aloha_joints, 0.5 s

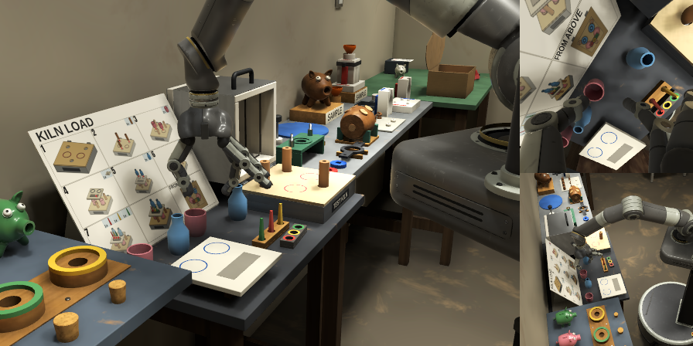R joints -42 53 -28 87 15 56 102, 629 236 110, -1 0 -100, -42 -91 0, 59, tips 0 -42 176, 30 125 157, 0 40 178, -30 125 157. Torso joints 832. Base. Camera -431 701 534, 83 -46 -32, -49 -87 0
[-0.730, 0.919, -0.495, 1.525, 0.270, 0.982, 1.779, 0.38, 0.000, -0.042, 0.176, 0.030, 0.125, 0.157, 0.000, 0.040, 0.178, -0.030, 0.125, 0.157, 0.832, 0.000, 0.000, 0.000]

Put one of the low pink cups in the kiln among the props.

[-0.741, 0.999, -0.484, 1.443, 0.300, 0.982, 1.839, 0.38, 0.000, -0.042, 0.176, 0.030, 0.125, 0.157, 0.000, 0.039, 0.178, -0.030, 0.124, 0.157, 0.832, 0.000, 0.000, -0.001]
